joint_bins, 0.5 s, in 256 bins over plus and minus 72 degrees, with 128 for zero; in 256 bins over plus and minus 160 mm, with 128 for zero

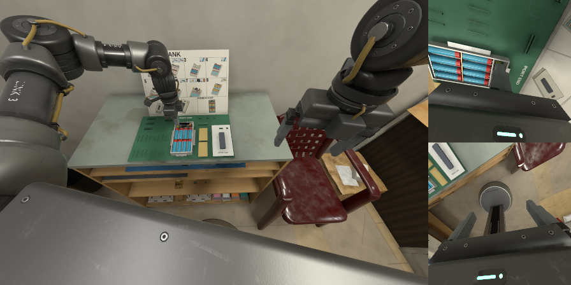R joints 153 21 -118 135 -46 39 -155, 338 -146 1171, 0 0 -100, 0 -100 0, 110. L joints 103 35 -115 96 -72 8 75, 546 288 935, 0 0 -100, 97 25 0, 0. Torso joints 744. Base. Camera 122 16 1430, 57 12 -81, 21 -98 0

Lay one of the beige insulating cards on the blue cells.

128 128 128 128 128 128 128 255 128 128 128 128 128 128 127 0 128 128 128 128
